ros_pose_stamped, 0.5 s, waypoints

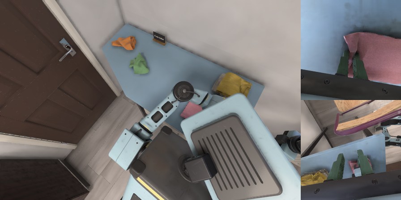R 444 -268 993, 0 18 -98, -100 9 1, 31. L 443 -85 836, 1 11 -99, 0 99 11, 11. Base. Camera 109 86 1746, 25 30 -92, 58 -81 -10
right_pose: {position: {x: 0.4437, y: -0.2683, z: 0.9930}, orientation: {x: -0.672, y: 0.735, z: 0.065, w: 0.061}}
right_gripper: {position: 0.0308}
left_pose: {position: {x: 0.4429, y: -0.0847, z: 0.8364}, orientation: {x: 0.001, y: 0.998, z: 0.055, w: 0.004}}
left_gripper: {position: 0.0110}
base: {forward: 0.0000, left: 0.0000, turn_left: 0.000}

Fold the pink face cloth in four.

right_pose: {position: {x: 0.4439, y: -0.2683, z: 0.9928}, orientation: {x: -0.672, y: 0.735, z: 0.065, w: 0.061}}
left_pose: {position: {x: 0.4422, y: -0.0801, z: 0.8335}, orientation: {x: 0.001, y: 0.999, z: 0.054, w: 0.004}}
left_gripper: {position: 0.0080}
base: {forward: 0.0002, left: 0.0001, turn_left: 0.000}
